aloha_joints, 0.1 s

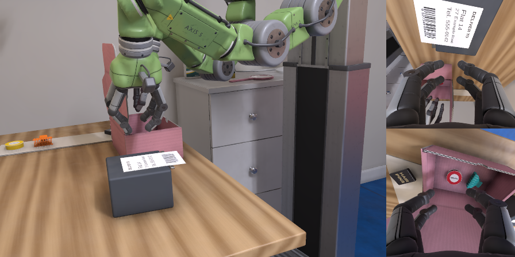R joints -18 1 43 86 112 150 36, 539 -70 123, 29 0 -96, -12 99 -4, 60, tips 18 -38 147, 18 38 147, -18 38 147, -18 -37 146. L joints 6 43 15 57 126 166 -80, 637 175 140, -4 -34 -94, 99 -13 0, 26, tips 18 21 146, 18 -21 146, -18 -21 146, -18 21 146. Torso joints 692. Base. Camera 876 833 310, -47 -84 -27, -86 50 -5
[0.111, 0.752, 0.270, 0.995, 2.206, 2.892, -1.391, 0.20, 0.018, 0.021, 0.146, 0.018, -0.021, 0.146, -0.018, -0.021, 0.146, -0.018, 0.021, 0.146, -0.319, 0.017, 0.756, 1.498, 1.959, 2.623, 0.630, 0.48, 0.018, -0.038, 0.147, 0.018, 0.038, 0.147, -0.018, 0.038, 0.147, -0.018, -0.037, 0.146, 0.692, 0.000, 0.000, 0.000]

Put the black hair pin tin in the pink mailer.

[0.110, 0.754, 0.266, 0.996, 2.209, 2.889, -1.389, 0.20, 0.018, 0.021, 0.147, 0.018, -0.021, 0.146, -0.018, -0.021, 0.146, -0.018, 0.021, 0.146, -0.307, -0.079, 0.833, 1.539, 1.964, 2.623, 0.455, 0.48, 0.018, -0.039, 0.147, 0.018, 0.038, 0.147, -0.018, 0.037, 0.147, -0.018, -0.037, 0.146, 0.692, 0.000, 0.000, 0.000]
